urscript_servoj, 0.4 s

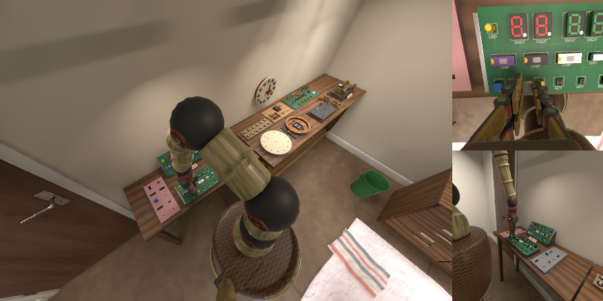R joints -11 4 47 109 -2 20 14, 423 76 87, 0 -1 -100, -1 -100 1, 15. Torso joints 276. Base. Camera 32 146 959, 45 -38 -81, -64 -77 0
servoj([-0.1961, 0.0696, 0.8155, 1.9066, -0.0322, 0.3441, 0.2404])
rq_move(226)
set_torso([0.276])
set_base([0.000, 0.000, 0.0000])

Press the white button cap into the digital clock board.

servoj([-0.2353, 0.0931, 0.8369, 1.8994, 0.0006, 0.3074, 0.2497])
rq_move(238)
set_base([0.000, 0.000, 0.0001])
